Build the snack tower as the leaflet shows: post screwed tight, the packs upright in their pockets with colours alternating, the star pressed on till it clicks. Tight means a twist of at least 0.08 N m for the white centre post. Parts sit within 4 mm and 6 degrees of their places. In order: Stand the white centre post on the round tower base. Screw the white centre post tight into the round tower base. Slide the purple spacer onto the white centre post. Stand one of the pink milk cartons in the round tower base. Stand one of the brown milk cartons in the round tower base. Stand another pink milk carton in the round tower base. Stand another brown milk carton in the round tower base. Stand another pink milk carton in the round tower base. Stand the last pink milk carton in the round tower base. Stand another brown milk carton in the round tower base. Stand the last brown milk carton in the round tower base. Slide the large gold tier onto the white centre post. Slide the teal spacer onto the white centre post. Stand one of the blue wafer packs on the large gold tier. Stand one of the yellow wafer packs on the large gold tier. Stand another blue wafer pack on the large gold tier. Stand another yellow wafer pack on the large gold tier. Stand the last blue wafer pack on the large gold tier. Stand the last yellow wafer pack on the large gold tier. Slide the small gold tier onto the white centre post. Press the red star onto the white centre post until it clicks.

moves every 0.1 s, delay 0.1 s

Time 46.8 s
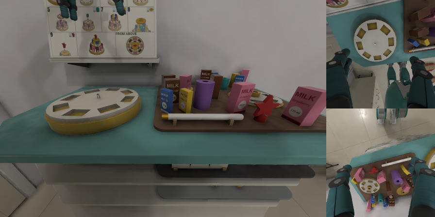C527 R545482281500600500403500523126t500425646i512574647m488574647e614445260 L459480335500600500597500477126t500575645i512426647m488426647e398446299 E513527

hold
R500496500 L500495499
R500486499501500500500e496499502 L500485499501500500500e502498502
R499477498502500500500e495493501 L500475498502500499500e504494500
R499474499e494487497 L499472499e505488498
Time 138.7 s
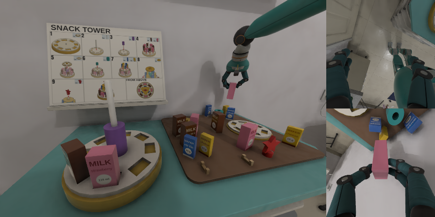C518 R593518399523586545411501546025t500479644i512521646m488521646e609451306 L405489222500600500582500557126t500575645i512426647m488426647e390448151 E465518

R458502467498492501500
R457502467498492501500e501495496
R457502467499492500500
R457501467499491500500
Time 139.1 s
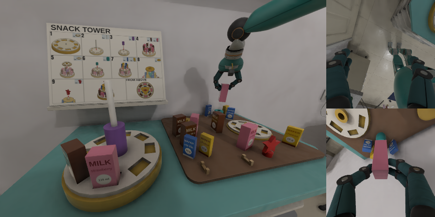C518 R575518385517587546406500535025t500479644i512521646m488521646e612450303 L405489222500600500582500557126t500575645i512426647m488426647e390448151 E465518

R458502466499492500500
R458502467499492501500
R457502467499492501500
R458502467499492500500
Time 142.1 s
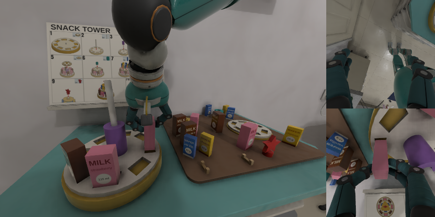C518 R491537320494587550401502486025t500479644i512521646m488521646e551450324 L405488222500600500582500557126t500575645i512426647m488426647e390448151 E465518

R499505501
R500505500
R500504500
R500500500
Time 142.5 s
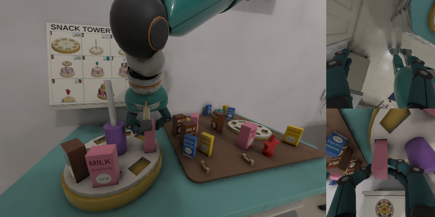C518 R491539321495586550401503485025t500478645i512521646m488520646e549452324 L405488222500600500582500557126t500575645i512426647m488426647e390448151 E465518

hold
hold
hold
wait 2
R499497500
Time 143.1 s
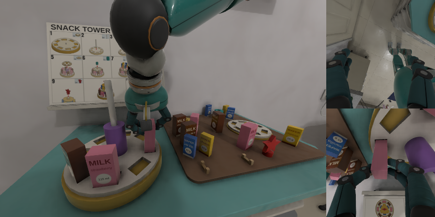C518 R491539321495586550401503485025t500478645i512521646m488520646e549452324 L405488222500600500582500557126t500575645i512426647m488426647e390448151 E465518

R499495500
R499495501
R500496501499500500500
hold
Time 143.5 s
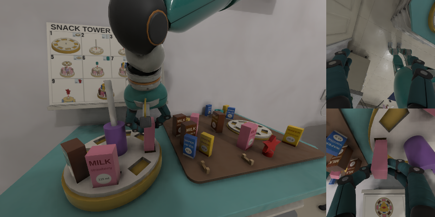C518 R490537321495586550401503485025t500478645i512521646m488520646e550451324 L405488222500600500582500557126t500575645i512426647m488426647e390448151 E465518

hold
Rt500513495i500490497m500491497
hold
hold
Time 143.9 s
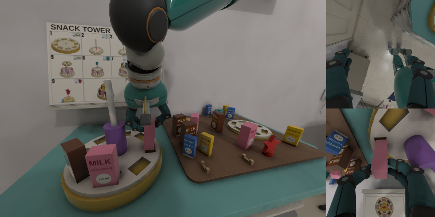C518 R490537321495587549401503485025t500478645i512521646m488520646e550450324 L405488222500600500582500557126t500575645i512426647m488426647e390448151 E465518

R500500500499501500500
R502499501496502502500
R503499502495502504500
R504501502495501505500
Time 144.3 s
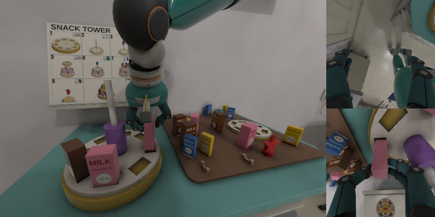C518 R491537321494588546401500487025t500479645i512521646m488521646e552450324 L405488222500600500582500557126t500575645i512426647m488426647e390448151 E465518

R504502502495500505500
R503503502
R501504501499500501500
R501503502
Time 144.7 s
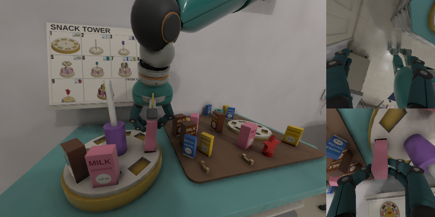C518 R492538322489590542401494487025t500479645i512521646m488521646e559451325 L405488222500600500582500557126t500575645i512426647m488426647e390448151 E465518

R502500504
R502500502502500498500
R499501499504500496500
R495501497505500494500
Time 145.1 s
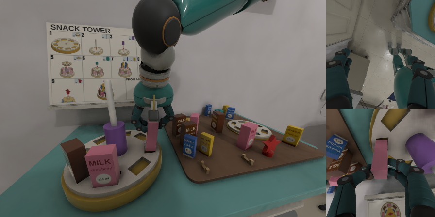C518 R493539323491590543401496487025t500479645i512521646m488521646e559452325 L405488222500600500582500557126t500575645i512426647m488426647e390448151 E465518

R495502497505500494500
R496503496504500495500
R497503496504500496500
R497504497503500497500
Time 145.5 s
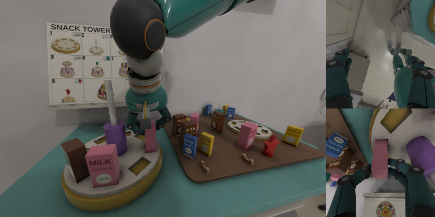C518 R491540321498587549401505487025t500479645i512521646m488521646e550452325 L405488222500600500582500557126t500575645i512426647m488426647e390448151 E465518

R498505498
R499504499
R500502499
hold
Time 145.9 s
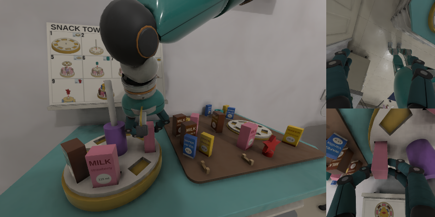C518 R490541321500586551401507487025t500479645i512521646m488521646e546454325 L405488222500600500582500557126t500575645i512426647m488426647e390448151 E465518

hold
R500500500500500500500
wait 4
R500500500
hold
hold
Rt500511496i500492497m500493498
Rt500504499i500497499m500497499
Rt500499500i500501500m500501500
Rt500498500i500502500m500502500
Rt500497500i500503500m500503500
Rt500496500i500504500m500504500
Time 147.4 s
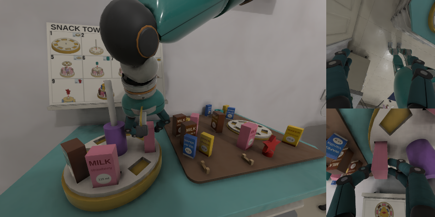C518 R490541321499586551401507487029t500476645i512523646m488523646e546454325 L405488222500600500582500557126t500575645i512426647m488426647e390448151 E465518

Ri500503500
Rt500497500i500502500
R500499500m500502500
R500488500i500501500
R501476500t500497500i500504500m500504500
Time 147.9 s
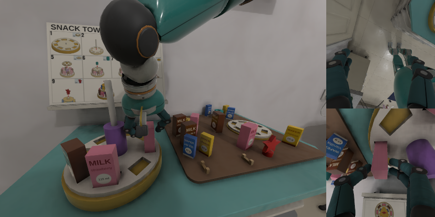C518 R490541321499586551401507487037t500472645i512526646m488526646e546454325 L405488222500600500582500557126t500575645i512426647m488426647e390448151 E465518

R508468505499500500500t500496500i500504500m500504500
R517467511498500500500
R531480518495500500500
R542497525491501500500
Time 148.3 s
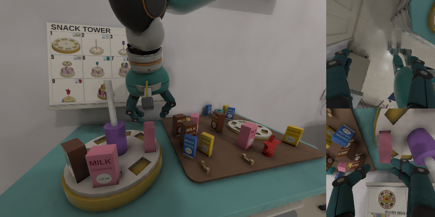C518 R494529323499587550401507487044t500469645i512530646m488530646e555446323 L405488222500600500582500557126t500575645i512426647m488426647e390448151 E465518

R547505528490501500500e563501491
R547506528490501500500
R546505528490501500500
R547506528489501499500
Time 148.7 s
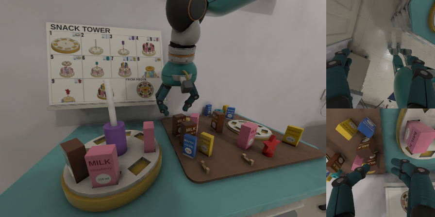C518 R513529334499593537401504487045t500468645i512530646m488531646e582446319 L405488222500600500582500557126t500575645i512426647m488426647e390448151 E465518

R547506528490501500500
R547506528490501500500
R547506528490501499500
R546506528490501500500
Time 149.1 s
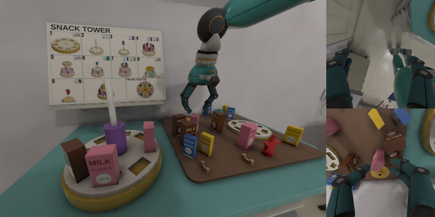C518 R534532346500598521401502488045t500468645i512530646m488531646e601449312 L405488222500600500582500557126t500575645i512426647m488426647e390448151 E465518

R546506528490500500500
R546506527490500499500
R538505523491501499500e500500499
R529503518494501500500
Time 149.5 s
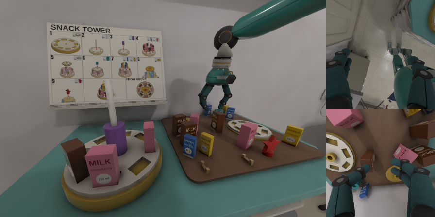C518 R554534358500600506401501489045t500468645i512530646m488531646e607451308 L405488222500600500582500557126t500575645i512426647m488426647e390448151 E465518

R515501510497500500500
R506501503
hold
hold
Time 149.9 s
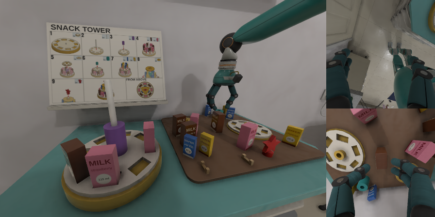C518 R562535362500600499401500490045t500468645i512530646m488531646e607452308 L405488222500600500582500557126t500575645i512426647m488426647e390448151 E465518

R499508499
R499515498500499500500t500503500i500497500m500497500
R499518498i500498500m500498500
R500517500i500497500m500498500
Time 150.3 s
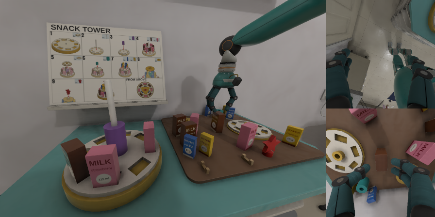C518 R562539362500600499401500489045t500469645i512530646m488530646e606452309 L405488222500600500582500557126t500575645i512426647m488426647e390448151 E465518

R500515500t500504499i500497500m500497500
R500512499t500509498i500493499m500493499
R500507500t500502500i500499500m500499500
Rt500497501i500502501
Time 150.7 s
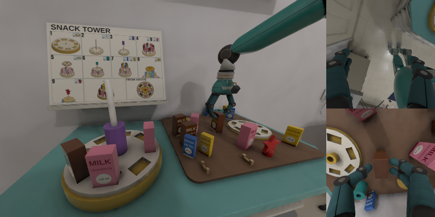C518 R562545362500600499401500489035t500474645i512526646m488526646e605454310 L405488222500600500582500557126t500575645i512426647m488426647e390448151 E465518

Ri500503501
Rt500503500i500496500m500497500
Rt500505500m500490500
Ri500495500
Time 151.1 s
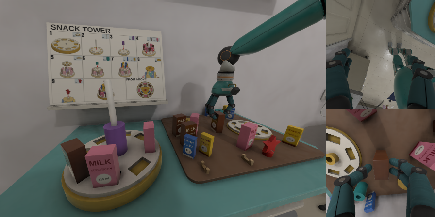C518 R562546362500600500401500489036t500473645i512526647m488526646e605454311 L405488222500600500582500557126t500575645i512426647m488426647e390448151 E465518

Rt500504500i500495500m500496500
Rt500499500i500495500m500502500
Rt500503499i500498499m500497499
Rt500509497i500495498m500492498
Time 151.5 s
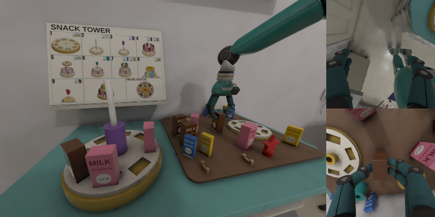C518 R562546362500600500401500489028t500476646i512521647m488521647e605454311 L405488222500600500582500557126t500575645i512426647m488426647e390448151 E465518

Rt500515495i500491497m500488497
R500498500t500516494i500489496m500488496
R500486500t500515495m500488496
R499472500
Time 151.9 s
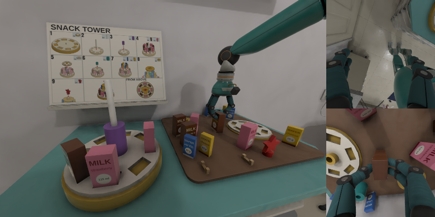C518 R562546362500600499401500489025t500478645i512520646m488520647e605454310 L405488222500600500582500557126t500575645i512426647m488426647e390448151 E465518

R499462500
R497458498
R488460492
R478467484500502499500
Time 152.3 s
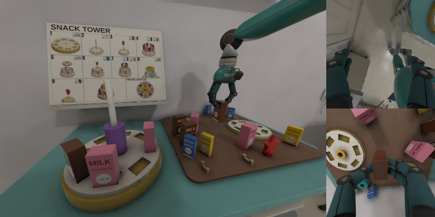C518 R562531362500600500401500489025t500478645i512520646m488520647e608451307 L405488222500600500582500557126t500575645i512426647m488426647e390448151 E465518

R467479476500507499500
R459489470500512500500e490492504
R456493467500514500500
R456494467500514500500
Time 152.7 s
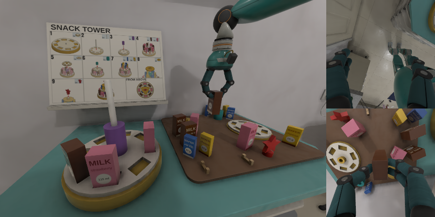C518 R548521352501600500400501499025t500478645i512520646m488520647e607448307 L405488222500600500582500557126t500575645i512426647m488426647e390448152 E465518

R456495467499514501500
R456495467499515501500
R457495467500515500500e472490513
R456495467500515500500e469487512
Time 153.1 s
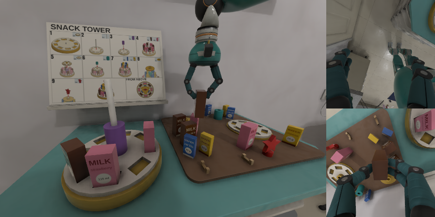C518 R529518337500600500402500520025t500478645i512520646m488520647e598445312 L405488222500600500582500557126t500575645i512426647m488426647e390448152 E465518

R456494467500515501500
R457495467499514500500
R457494468499514500500
R456495467500514501500e456489506
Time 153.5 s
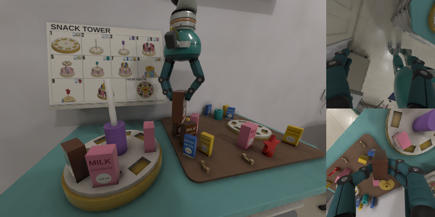C518 R510516322501600500409501541025t500478645i512520646m488520647e582440317 L405488222500600500582500557126t500575645i512426647m488426647e390448152 E465518

R457497467500513501500e454489503
R460501469500511500500e454491501
R470512477500507500500
R480522486
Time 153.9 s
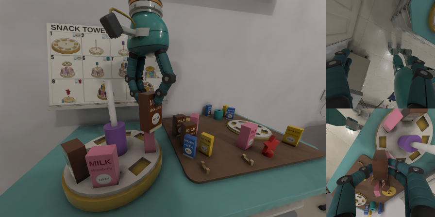C518 R491515308501600500418501558025t500478645i512520646m488520647e562436319 L405488222500600500582500557126t500575645i512426647m488426647e390448152 E465518

R491529493
R498531498
R501530500
R501526500e494511504
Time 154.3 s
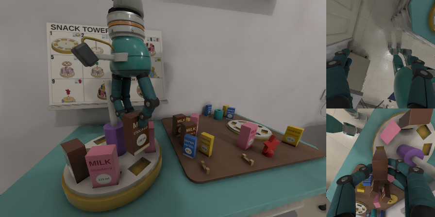C518 R486527304501600500420501560025t500478645i512520646m488520647e553441321 L405488222500600500582500557126t500575645i512426647m488426647e390448151 E465518

R500515499e496505502
R500505500e499501500
hold
hold
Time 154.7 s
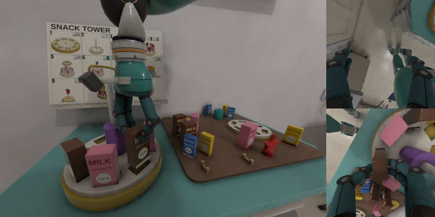C518 R486534304501600500420501560025t500478645i512520646m488520647e551444322 L405488222500600500582500557126t500575645i512426647m488426647e390448151 E465518

hold
hold
hold
hold
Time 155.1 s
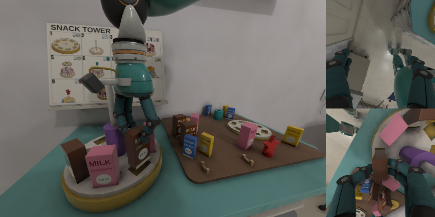C518 R486535304500600500420500560025t500478645i512520646m488520647e551444322 L405489222500600500582500557126t500575645i512426647m488426647e390448151 E465518

R500501499
R500503499500499500500m500487496
R500505499500498500500
R500505499500497500500
R500506499
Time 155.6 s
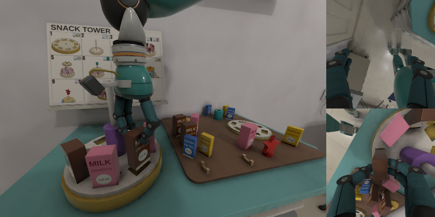C518 R486536304500600500419500558025t500478645i512520646m488520647e551445322 L405489222500600500582500557126t500575645i512426647m488426647e390448151 E465518

R500506500
R500505500
R500504500
R500504500
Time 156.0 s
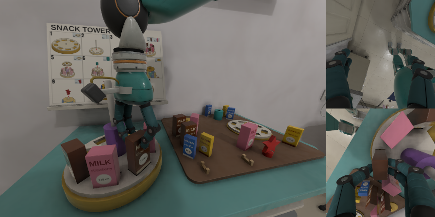C518 R486538304500600500418500557025t500478645i512520646m488520647e550446323 L405489222500600500582500557126t500575645i512426647m488426647e390448151 E465518

R500505500
R500505500
R500504500
R500503500
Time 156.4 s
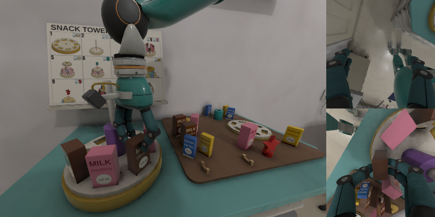C518 R486540304500600500418500557025t500478645i512520646m488520647e549448323 L405489222500600500582500557126t500575645i512426647m488426647e390448151 E465518

hold
R500500500
hold
R500500500
hold
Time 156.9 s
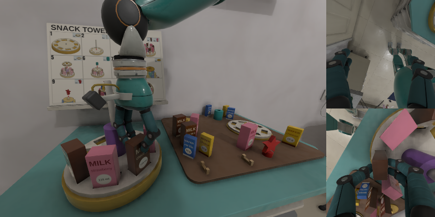C518 R486541304500600500418500557025t500478645i512520646m488520647e549448323 L405489222500600500582500557126t500575645i512426647m488426647e390448151 E465518

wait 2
Rt500509497i500493498m500491497
Rt500502500i500498500m500498500
Rt500499500i500501500m500501500
Rt500498500i500502500m500502500
Rt500497500i500503500m500503500
Rt500496500i500505500m500506500
Rt500496500
Rt500498500
Ri500502500
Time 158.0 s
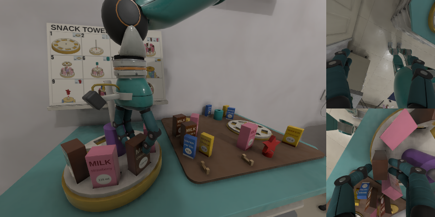C518 R486541304500600500418500557036t500472645i512526647m488526647e549448323 L405489222500600500582500557126t500575645i512426647m488426647e390448151 E465518

hold
R501496500
R502484501
R505472502
R515463505
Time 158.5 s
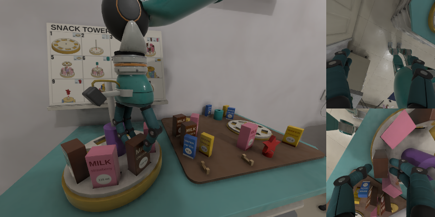C518 R486538304500600500418500557038t500472645i512527647m488527647e551446323 L405489222500600500582500557126t500575645i512426647m488426647e390448151 E465518

R527463509t500496500i500504500m500504500
R538474513499503500500
R546486516499506500500i500503500e553494491
R550493517500508499500
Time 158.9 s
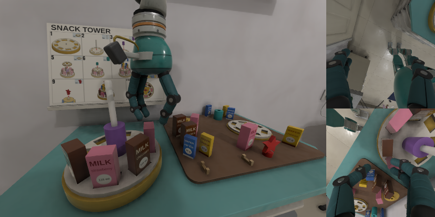C518 R497523308500600500419500558044t500469645i512530647m488530647e567441321 L405489222500600500582500557126t500575645i512426647m488426647e390448151 E465518

R550495516500510499500
R550497516500511499500
R550497517500510500500
R550497517500510500500
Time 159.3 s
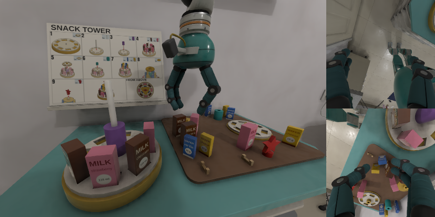C518 R519521315500600500428500570046t500468645i512531647m488531647e591442314 L405489222500600500582500557126t500575645i512426647m488426647e390448151 E465518

R551497516500510499500
R550497516500510499500
R550497517500511499500
R550497517500510499500
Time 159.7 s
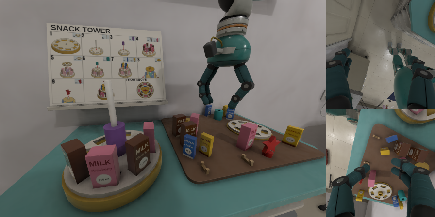C518 R541520322499600499439500580046t500468645i512531647m488531647e612447302 L405489222500600500582500557126t500575645i512426647m488426647e390448151 E465518

R550499517500509499500
R548506516500507500500e524514472
R542515514500504500500
R532526511
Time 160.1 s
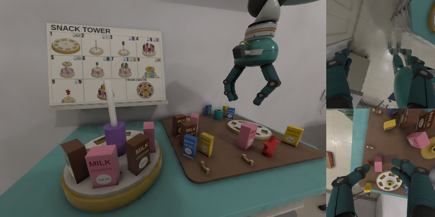C518 R563520330499600499451500587046t500468645i512531647m488531647e625453288 L405489222500600500582500557126t500575645i512426647m488426647e390448151 E465518

R520533507
R509533503
R503526501
R501514500
